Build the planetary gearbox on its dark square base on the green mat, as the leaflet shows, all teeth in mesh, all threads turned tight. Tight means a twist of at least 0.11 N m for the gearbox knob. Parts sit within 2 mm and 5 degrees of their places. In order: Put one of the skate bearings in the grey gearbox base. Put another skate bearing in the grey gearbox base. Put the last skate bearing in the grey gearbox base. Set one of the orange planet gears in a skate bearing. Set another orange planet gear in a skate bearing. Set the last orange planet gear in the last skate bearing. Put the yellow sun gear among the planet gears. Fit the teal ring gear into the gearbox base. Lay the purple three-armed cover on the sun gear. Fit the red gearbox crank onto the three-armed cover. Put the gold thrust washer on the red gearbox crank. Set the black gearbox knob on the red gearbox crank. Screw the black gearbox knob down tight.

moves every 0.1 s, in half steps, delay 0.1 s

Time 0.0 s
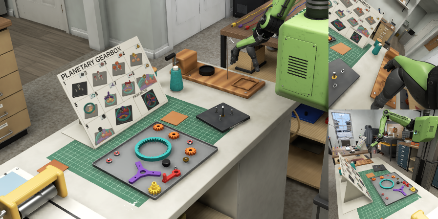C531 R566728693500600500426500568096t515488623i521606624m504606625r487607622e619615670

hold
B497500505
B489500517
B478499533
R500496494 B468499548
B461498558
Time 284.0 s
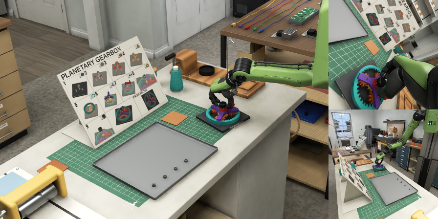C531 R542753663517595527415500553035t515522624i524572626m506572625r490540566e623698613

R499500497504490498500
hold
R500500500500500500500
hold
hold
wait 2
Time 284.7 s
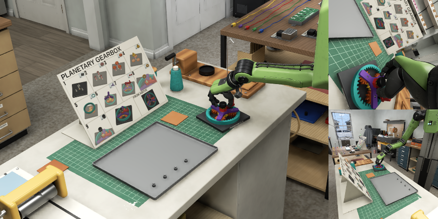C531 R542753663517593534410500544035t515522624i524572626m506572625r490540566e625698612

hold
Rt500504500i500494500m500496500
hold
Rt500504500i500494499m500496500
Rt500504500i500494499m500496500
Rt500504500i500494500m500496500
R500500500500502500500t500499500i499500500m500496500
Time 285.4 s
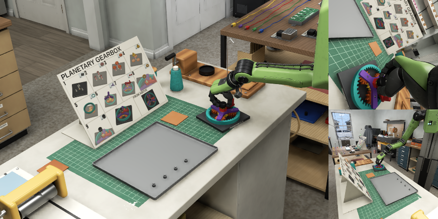C531 R542753663516593534410500544025t515526624i524565625m506567625r490540566e625698612

R502500501493512503500m500496500
R501500503489524507500m500495500
R501500503486530508500t501508499i499494499m500497499
R502498504486530508500t502522494i499487497m499492496r500501498
R503498502487530511500t503529490i498484495m499488494r500500497
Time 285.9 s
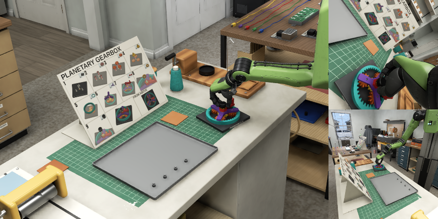C531 R542753663517596522420500560022t514527624i523565625m506563625r490540566e623698613

R503498502488530512500
R502498504488530512500t506529489i497484494m500487494r500500497
R502498504490530513500t507532487i497482493m500485493r500500497
R505498503490532513500t509535485i497480493m499483493
R505498503489532514500t510537483i497480492m499482492r500500497
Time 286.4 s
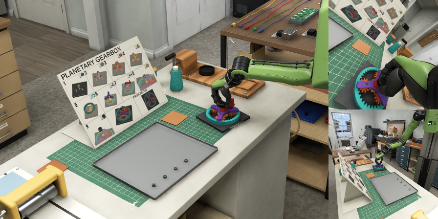C531 R542753663510599508440500580019t510529624i524563625m507562624r490540561e622698614

R505498503491530515500t512537483
R508498502492528516500r500501497
R508498502491528518500
R508498502491530518500t515536483i494481492m498482491
R507498500492528521500t516536483i494480492r500501499
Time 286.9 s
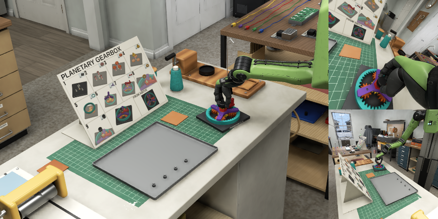C531 R543753664495600498464500593016t508531623i526562625m507561624r490541557e624697614

R505498499493526524500
R507500500493522526500t518535484i495478491m499484493r500501499
R507500500493518526500
R505500499497512517500
Rt518533484i495475489m499487494r500501500
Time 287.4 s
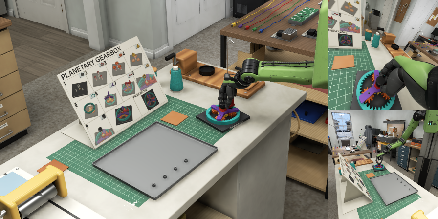C531 R544753663473596496483500599013t510533623i526564626m506557623r490542556e630696615

R496498500
Rt517533483i491473487m499493496
Rt514531485i485472487m500499499
hold
Rt513523491i491477491
